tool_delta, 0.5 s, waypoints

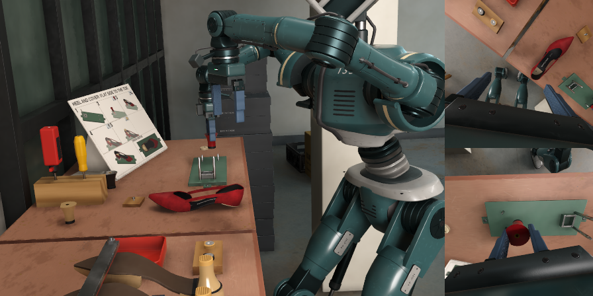R -58 391 1718, 0 100 1, 20 1 -98, 39. L 2 224 1220, 0 100 0, -43 0 90, 110. Base. Camera 503, -1 25 97, 100 5 0

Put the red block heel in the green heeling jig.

R461626508499499524461 L500500500 B500500500
